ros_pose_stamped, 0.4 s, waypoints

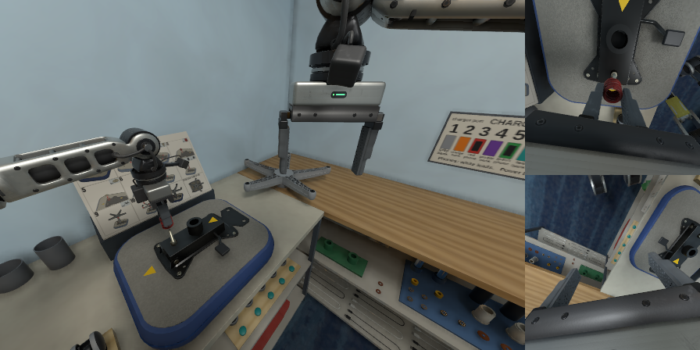R 395 -84 432, 0 0 -100, 0 100 0, 110. L 494 280 227, 1 0 -100, -72 -70 -1, 29. Base. Head 2 27. Camera 131 3 548, 89 3 -46, 3 -100 0
right_pose: {position: {x: 0.3948, y: -0.0837, z: 0.4316}, orientation: {x: 0.000, y: 1.000, z: 0.000, w: 0.000}}
right_gripper: {position: 0.1100}
left_pose: {position: {x: 0.4943, y: 0.2798, z: 0.2272}, orientation: {x: -0.921, y: 0.390, z: -0.003, w: 0.002}}
left_gripper: {position: 0.0290}
base: {forward: 0.0000, left: 0.0000, turn_left: 0.000}
head: {pan: 0.031, tilt: 0.474}

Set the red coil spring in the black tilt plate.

right_pose: {position: {x: 0.3942, y: -0.0846, z: 0.4319}, orientation: {x: 0.000, y: 1.000, z: 0.001, w: 0.000}}
left_pose: {position: {x: 0.4924, y: 0.2777, z: 0.1712}, orientation: {x: -0.920, y: 0.392, z: -0.002, w: 0.002}}
left_gripper: {position: 0.0261}
